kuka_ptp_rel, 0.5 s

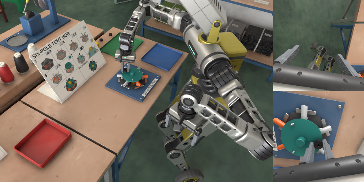R joints 88 55 -101 114 -96 79 -11, 396 -218 72, 0 0 -100, 95 -32 0, 25. L joints 136 95 -110 129 -76 113 -106, 271 377 240, 0 0 -100, 60 -80 0, 110. Torso joints 391. Base. Camera 558 859 997, -15 -68 -71, -98 18 4

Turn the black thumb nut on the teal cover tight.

R: PTP_REL {A1 0.26, A2 -0.13, A3 0.17, A4 -0.30, A5 0.52, A6 0.46, A7 63.49}
R: GRIP(0.0)
L: PTP_REL {A1 0.32, A2 -0.49, A3 0.33, A4 -0.32, A5 0.60, A6 0.40, A7 0.27}
SET_torso({t1 -3.7})
